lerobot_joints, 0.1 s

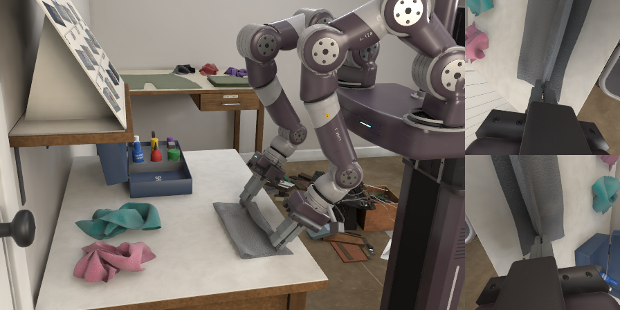R joints -12 70 22 123 0 -72 -80, 376 -124 29, 60 12 -79, 80 -1 60, 3. L joints -14 44 63 97 0 -61 -73, 362 115 28, 59 -14 -80, -81 -11 -58, 8. Torso joints 790. Base. Camera 694 976 574, -23 -91 -35, -97 23 3
{"right_j1.pos": -11.8, "right_j2.pos": 69.7, "right_j3.pos": 21.6, "right_j4.pos": 122.7, "right_j5.pos": 0.4, "right_j6.pos": -71.9, "right_j7.pos": -80.0, "right_grip.pos": 3, "left_j1.pos": -14.1, "left_j2.pos": 44.0, "left_j3.pos": 62.6, "left_j4.pos": 97.3, "left_j5.pos": 0.3, "left_j6.pos": -61.1, "left_j7.pos": -72.6, "left_grip.pos": 8, "t1.pos": 789.8, "forward.pos": 0.0, "left.pos": 0.0, "turn_left.pos": 0.0}

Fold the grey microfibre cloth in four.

{"right_j1.pos": -11.9, "right_j2.pos": 68.1, "right_j3.pos": 20.6, "right_j4.pos": 123.4, "right_j5.pos": 0.7, "right_j6.pos": -69.2, "right_j7.pos": -80.2, "right_grip.pos": 6, "left_j1.pos": -13.3, "left_j2.pos": 43.0, "left_j3.pos": 61.4, "left_j4.pos": 97.9, "left_j5.pos": -0.3, "left_j6.pos": -58.9, "left_j7.pos": -72.8, "left_grip.pos": 4, "t1.pos": 789.9, "forward.pos": 0.1, "left.pos": 0.0, "turn_left.pos": 0.0}
